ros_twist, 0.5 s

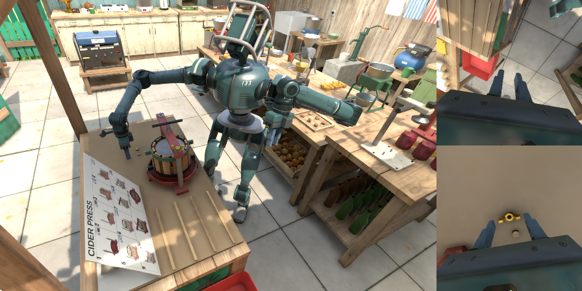R 487 -419 49, -1 0 -100, -64 -77 1, 62. L 393 273 318, 26 0 -97, -84 49 -23, 24. Base. Camera 1095 348 846, -71 -30 -64, -42 90 5

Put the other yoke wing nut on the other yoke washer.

right_twist: {linear: {x: -0.001, y: 0.000, z: -0.030}, angular: {x: 0.00, y: 0.00, z: 0.00}}
right_gripper: {position: 0.062}
left_twist: {linear: {x: 0.000, y: 0.000, z: 0.000}, angular: {x: 0.00, y: 0.00, z: 0.00}}
left_gripper: {position: 0.024}
cmd_vel: {linear: {x: 0.000, y: 0.000}, angular: {z: 0.000}}
